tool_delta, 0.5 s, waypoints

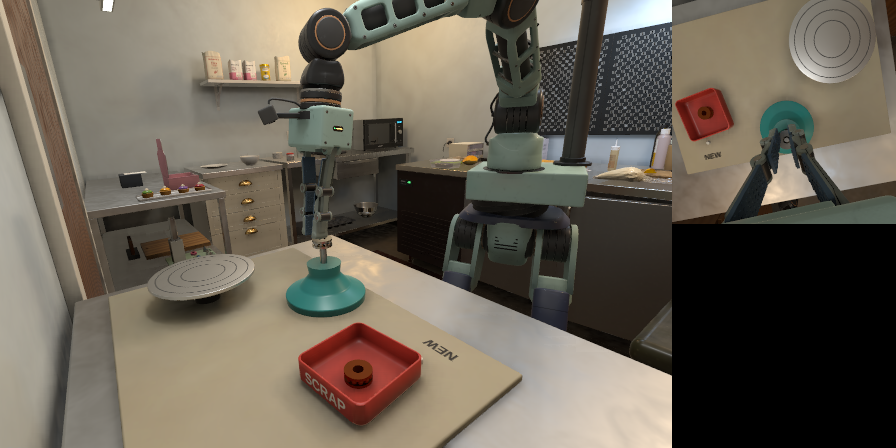R -43 159 543, -11 99 -7, -60 -1 80, 17. Camera 306, -1 28 96, 100 5 0

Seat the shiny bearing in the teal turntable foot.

R495500534
